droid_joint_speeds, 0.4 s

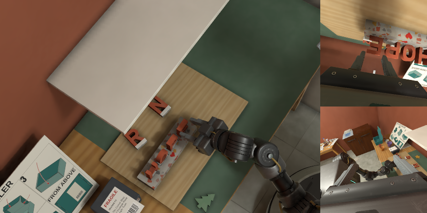R joints 111 28 -39 131 -65 16 -37, 320 7 590, 10 89 -44, 99 -14 -5, 110. L joints 12 -6 -14 114 39 -65 -29, 613 207 111, 85 3 -53, -3 100 0, 48. Torso joints 747. Base. Camera 278 656 1634, 28 -28 -92, -80 -60 -6

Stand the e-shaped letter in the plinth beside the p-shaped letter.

[0.00, 0.00, 0.00, 0.00, 0.00, 0.00, -0.01, 0.00, 0.21, 0.00, 0.46, -0.19, -1.04, -0.01, 0.59, 0.20, 0.000, 0.000, 0.000, 0.000]
